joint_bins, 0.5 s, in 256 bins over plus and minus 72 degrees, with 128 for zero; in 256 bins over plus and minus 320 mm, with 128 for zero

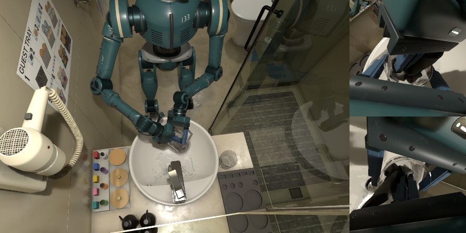R joints 45 26 -53 85 76 -53 -144, 544 -8 934, 26 72 -64, -10 68 73, 6. L joints 20 5 -47 100 -18 -60 1, 536 -19 933, 85 -20 -49, -48 -68 -56, 88. Torso joints 464. Base. Camera 854 -99 1912, -41 8 -91, 13 99 3

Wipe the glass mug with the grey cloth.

124 117 138 123 105 111 187 5 128 128 128 128 128 128 128 184 128 128 128 128
